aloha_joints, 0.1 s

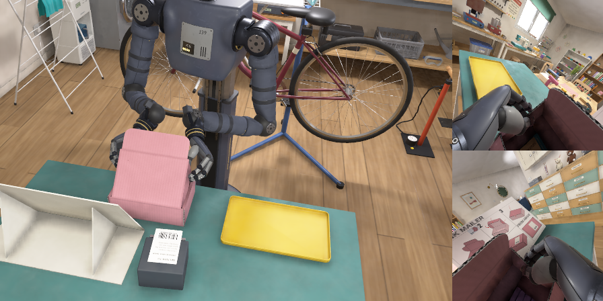R joints 12 9 -46 107 -43 -67 134, 560 -24 124, 76 50 -41, 55 -84 0, 0, tips 15 41 124, 20 55 125, 4 54 126, -12 50 120, -28 51 109. L joints 0 13 -36 118 -56 -85 141, 506 185 125, 91 -7 -41, -8 -100 0, 0, tips 16 -39 124, 22 -54 126, 4 -53 125, -12 -50 121, -27 -48 109. Torso joints 786. Base. Camera 1345 619 969, -74 -28 -62, -41 91 7
[0.009, 0.226, -0.634, 2.063, -0.970, -1.476, 2.459, 0.00, 0.016, -0.039, 0.124, 0.022, -0.054, 0.126, 0.004, -0.053, 0.125, -0.012, -0.050, 0.121, -0.027, -0.048, 0.109, 0.216, 0.158, -0.806, 1.873, -0.746, -1.178, 2.332, 0.00, 0.015, 0.041, 0.124, 0.020, 0.055, 0.125, 0.004, 0.054, 0.126, -0.012, 0.050, 0.120, -0.028, 0.051, 0.109, 0.786, 0.000, 0.000, 0.000]

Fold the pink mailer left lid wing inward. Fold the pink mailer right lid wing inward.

[-0.003, 0.222, -0.641, 2.098, -0.969, -1.495, 2.427, 0.01, 0.016, -0.037, 0.124, 0.022, -0.056, 0.126, 0.004, -0.055, 0.125, -0.012, -0.053, 0.121, -0.027, -0.050, 0.109, 0.220, 0.157, -0.809, 1.868, -0.734, -1.178, 2.323, 0.00, 0.016, 0.057, 0.117, 0.020, 0.046, 0.122, 0.005, 0.047, 0.123, -0.012, 0.049, 0.120, -0.028, 0.051, 0.109, 0.786, 0.000, 0.000, 0.000]
